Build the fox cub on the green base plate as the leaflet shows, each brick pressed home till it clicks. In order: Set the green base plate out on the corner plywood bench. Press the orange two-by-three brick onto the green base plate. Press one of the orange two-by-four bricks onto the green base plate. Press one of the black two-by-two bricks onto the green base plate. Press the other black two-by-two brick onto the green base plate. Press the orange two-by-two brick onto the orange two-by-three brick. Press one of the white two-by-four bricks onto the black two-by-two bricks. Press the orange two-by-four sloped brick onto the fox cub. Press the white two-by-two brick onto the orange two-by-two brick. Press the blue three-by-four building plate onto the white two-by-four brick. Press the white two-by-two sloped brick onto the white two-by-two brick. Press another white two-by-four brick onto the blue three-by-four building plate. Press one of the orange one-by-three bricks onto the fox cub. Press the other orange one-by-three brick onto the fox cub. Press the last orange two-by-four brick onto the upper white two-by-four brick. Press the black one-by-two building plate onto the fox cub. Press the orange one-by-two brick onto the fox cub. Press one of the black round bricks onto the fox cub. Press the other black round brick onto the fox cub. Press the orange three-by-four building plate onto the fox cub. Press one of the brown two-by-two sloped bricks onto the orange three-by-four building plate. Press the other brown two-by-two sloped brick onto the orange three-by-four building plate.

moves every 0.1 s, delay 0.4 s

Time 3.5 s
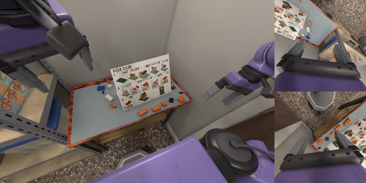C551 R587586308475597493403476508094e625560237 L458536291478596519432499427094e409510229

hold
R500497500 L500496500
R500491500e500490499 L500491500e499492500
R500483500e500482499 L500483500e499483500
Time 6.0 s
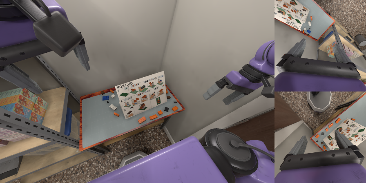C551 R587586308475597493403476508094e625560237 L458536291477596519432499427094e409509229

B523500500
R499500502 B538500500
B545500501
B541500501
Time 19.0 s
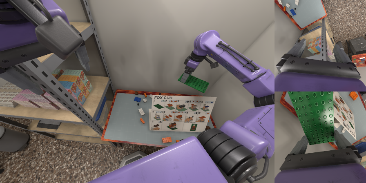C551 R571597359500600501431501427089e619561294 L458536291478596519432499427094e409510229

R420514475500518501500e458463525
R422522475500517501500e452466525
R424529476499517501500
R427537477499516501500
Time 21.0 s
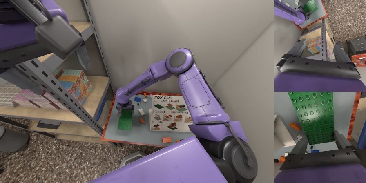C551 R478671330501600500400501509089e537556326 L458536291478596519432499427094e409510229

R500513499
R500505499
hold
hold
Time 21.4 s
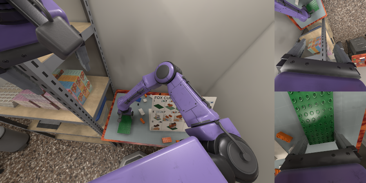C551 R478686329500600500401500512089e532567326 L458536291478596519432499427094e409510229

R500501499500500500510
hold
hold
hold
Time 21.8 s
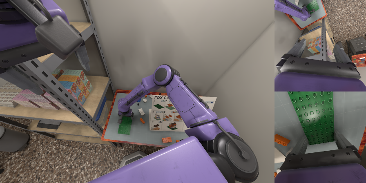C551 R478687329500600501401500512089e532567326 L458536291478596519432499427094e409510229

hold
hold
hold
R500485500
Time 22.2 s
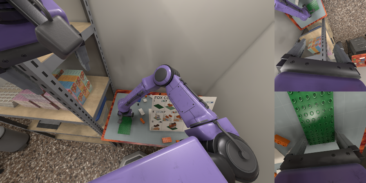C551 R478687329500600501401500512094e532568326 L458536291478596519432499427094e409510229

R501470499
R503453497e515463499
R507446493e520459498
R512449488499500500500
R516459484
R514476487
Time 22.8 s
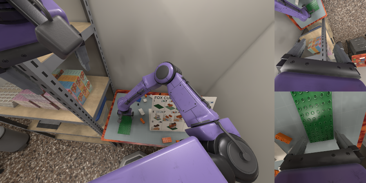C551 R478679329500600501401500512094e534561326 L458536291478596519432499427094e409510229

R508489492
hold
hold
R500500500
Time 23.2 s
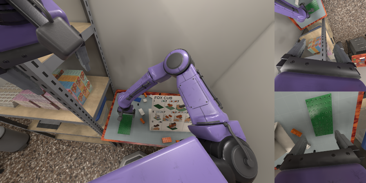C551 R483664324499600500401499511094e540549325 L458536291478596519432499427094e409510229

hold
B496500500
B484500500
B468500500
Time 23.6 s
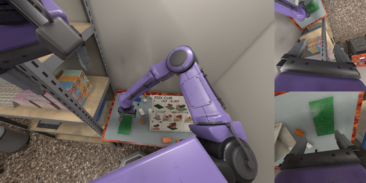C551 R483664324500600500401500512094e541548324 L458537291478596519432499427094e409510229

B453500500
R502496494501500500500 B446500500
B446500500
B453500500
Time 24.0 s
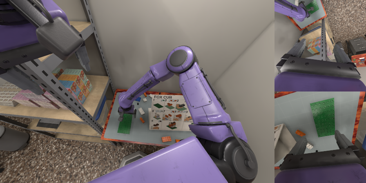C551 R484664323500600499401500512094e541548324 L458537291478596518432498427094e409510229

B467500500
B484500500
hold
hold
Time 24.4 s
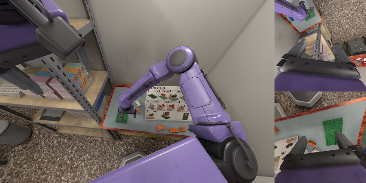C551 R483663325500600500401500512094e539548328 L458536291477595520432499427094e408510233

hold
hold
hold
hold
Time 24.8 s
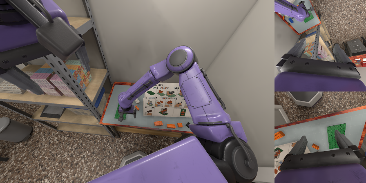C551 R483664324500600500401500512094e541548324 L458537291478596519432499427094e409510229

hold
hold
hold
hold
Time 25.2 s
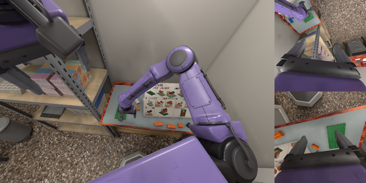C551 R483664324500600500401500512094e541548325 L458536291478595520432499427094e409510230

hold
R516498497500500500463
R534497496499499500500
R555496494499498500500e541484499
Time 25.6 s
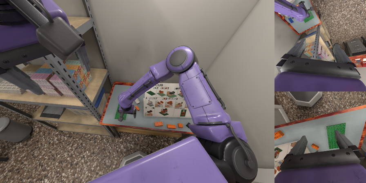C551 R483664324500600500401500512094e541548324 L458537291478596519432499427094e409510229

R567496491e552483498
R575496490498497500500e560485495
R579496489498497500500e565486490
R580497489497496500500e569489485
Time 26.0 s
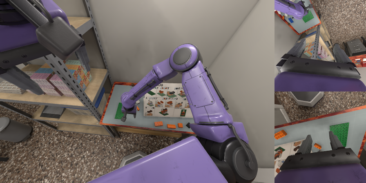C551 R495663323500600499401500510057e548545324 L458537291478596519432499427094e409510229

R580497488498496499500e572492478
R580498488497496499500
R580499488497496499500
R580500488497496499500
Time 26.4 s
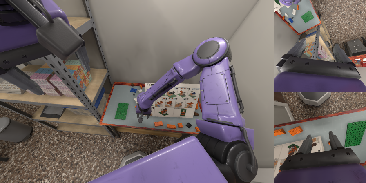C551 R517662320499600498400499507057e569540322 L458537291478596519432499427094e409510229

R580501488497496499500
R579502487497495499500e534483458
R579503487497495499500e509474469
R580504488497496499500e492471480
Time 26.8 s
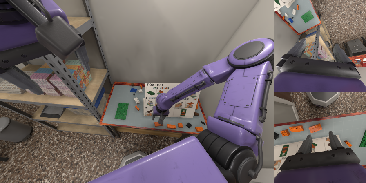C551 R544661317499600494400499503057e593538310 L458536291478596519432499427094e409510229

R582505491498496498500e490477486
R583506492498496498500e498488488
R584508492498496498500e508498488
R584511491498496499500e515506489
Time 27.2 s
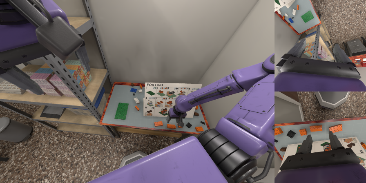C551 R573663312499600490400499497057e601532299 L458537291478596519432499427094e409510229

R582515490498497499500e519513491
R575520491499497499500e520520496
R566526492499498499500e519527502
R549531494499498498500e514531511
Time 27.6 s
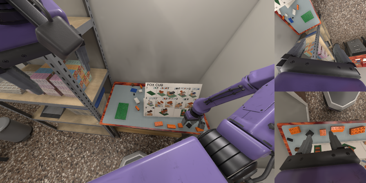C551 R600666309500599488400499492057e603530294 L458536291478596519432499427094e409510229

R532533496e509531517
R516525498e504522515
Re501512509
hold
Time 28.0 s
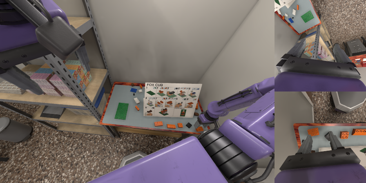C551 R619673307500599487400499490057e610538293 L458536291478596519432499427094e409510229

R500500500
hold
hold
R500502503
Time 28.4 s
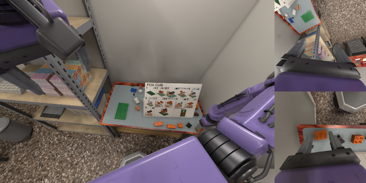C551 R623680306502599486401500490057e611544297 L458536291478596519432499427094e409510229

R499506505
R499514504
R499520502
R500518501
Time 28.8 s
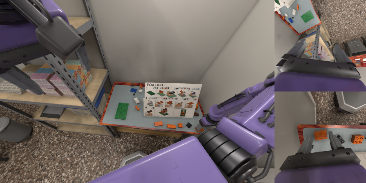C551 R623680307502599487401500490057e611544297 L458536291478596519432499427094e409510229

R500512500
R500505501
hold
hold
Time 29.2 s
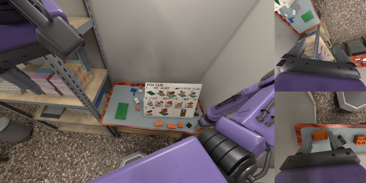C551 R623686308502599486401500490057e612549299 L458536291478596519432499427094e409510229

R500500500500500500460
R500500500500500500460
R500500500500500500460
R500500500500500500490
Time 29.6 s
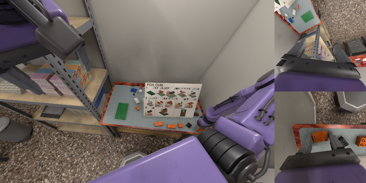C551 R623686308502599487401500490057e612550300 L458536291478596519432499427094e409510229

R500500500500500500490
R500500500500500500490
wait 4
R494487499500498500500
R485474499500496500500
R466466499500493500500
R448468497500491500500
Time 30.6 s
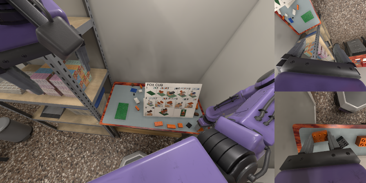C551 R623686308502599487401500490046e612550300 L458536291478596519432499427094e409510229

R433474497500489500500
R426480497500487500500
R423485499499485501500
R422489500499483501500
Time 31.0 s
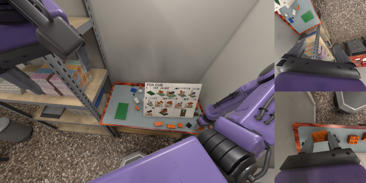C551 R611676307503599487402501482046e604540303 L458536291477595519432499427094e409510229

R422491502499482501500
R421492504500481501500
R421493507500480501500
R421495510500480501500
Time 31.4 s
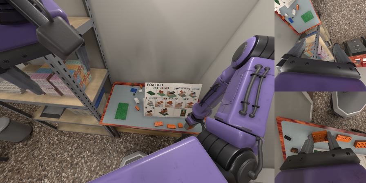C551 R586671307506599488406501465046e579533314 L458536291478596519432499427094e409510229

R423496514500479501500
R423497518500479501500
R423498522500478501500
R423498525500478501500
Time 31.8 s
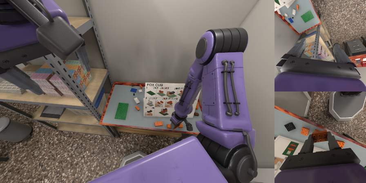C551 R560669309509599489417501444046e552531317 L458536291478596519432499427094e409510229

R424499528500479501500
R425500531500479501500
R427501533500479501500
R429502536500480501500
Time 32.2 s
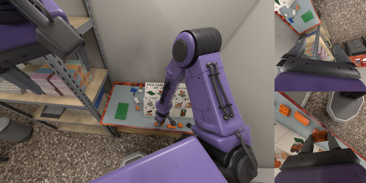C551 R538668314511599491431501428046e536530313 L458536291478596519432499427094e409510229

R430504538500480501500
R432505540500481501500
R433507542501482501500
R435508544501483501500e484543512
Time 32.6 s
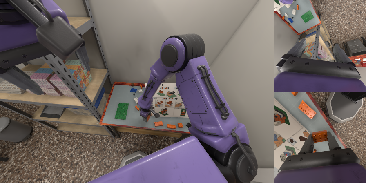C551 R510669326513599493453500412046e529535313 L458536291478596519432499427094e409510229

R437511545501484501500
R440513546501486501500
R447517543501488500500
R455519537501491500500
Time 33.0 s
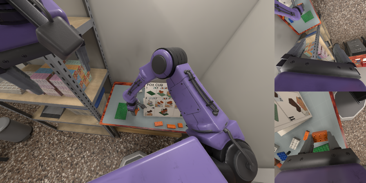C551 R488671340514599496473500404046e524547317 L458536291478596519432499427094e409510229

R468523525501493501500
R481524516501496501500
R492519508
hold
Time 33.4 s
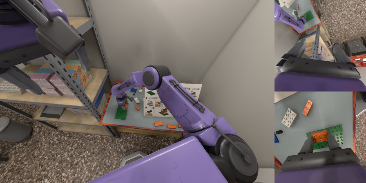C551 R470676353514599497486499401046e517566318 L458536291478596519432499427094e409510229

hold
hold
hold
hold
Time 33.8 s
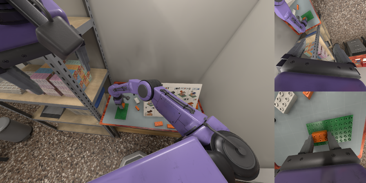C551 R467682356514599498489500401046e514579316 L458536291478596519432499427094e409510229

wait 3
R499501501
hold
R499503501
R500504500500499500500
R500506500
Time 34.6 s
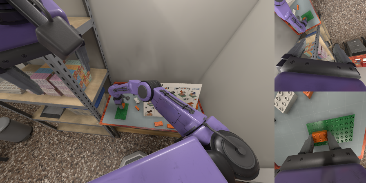C551 R467682356514599498488500401046e514579316 L458536291478596519432499427094e409510229

R500507500
R500509500
R500511500
hold
